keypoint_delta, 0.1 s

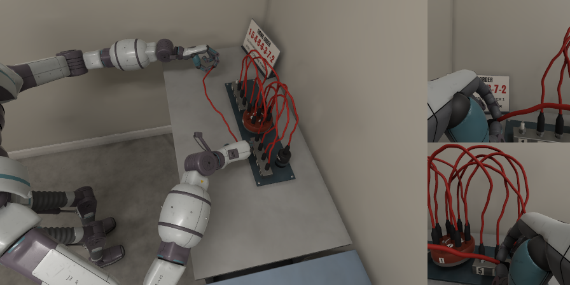R 103 909 544, 18 81 56, 97 -25 5, 0, tips 23 46 133, 28 70 136, 9 56 78. L 1 918 1013, 67 67 -32, -71 45 -54, 0, tips 23 -46 133, 29 -70 135, 9 -56 78. Base. Camera 1835, 0 85 53, 100 0 0

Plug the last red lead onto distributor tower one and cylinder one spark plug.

R493501524500478528509478523t503514494i502486493m500499500 L494502506519478493520476505t503487494i500513492m500501500 B500500500
